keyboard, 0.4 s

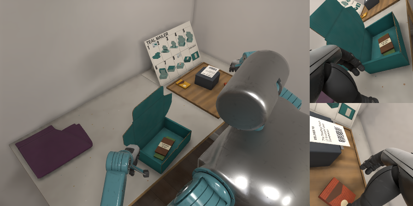R 483 900 1239, 0 100 3, -7 -3 100, 90, tips 15 -6 125, 21 99 126, 4 99 126. L -80 844 564, 1 100 8, -13 9 -99, 60, tips 15 -9 124, 21 -84 125, 4 -84 125. Base. Camera 1818, 0 67 74, 100 0 0

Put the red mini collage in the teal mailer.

R> a1 f62 e1 x14 thumb 0 5 0 index 0 -6 0 middle 0 -5 0 L> x1
